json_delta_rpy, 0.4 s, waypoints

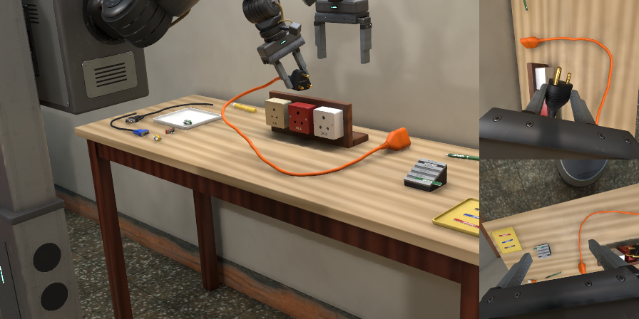R 516 -366 318, 0 0 -100, 0 100 0, 110. L 637 -110 213, 30 -24 -93, -90 26 -35, 45. Camera -653 -1338 613, 62 71 -32, 73 -68 -8

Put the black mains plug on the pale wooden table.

{"right": {"position": {"x": -0.2, "y": -0.1, "z": 0.0}}, "left": {"position": {"x": -0.3, "y": -0.6, "z": -10.3}, "rotation": {"roll": 0.2, "pitch": 0.0, "yaw": 0.0}, "grip": 0.32}}
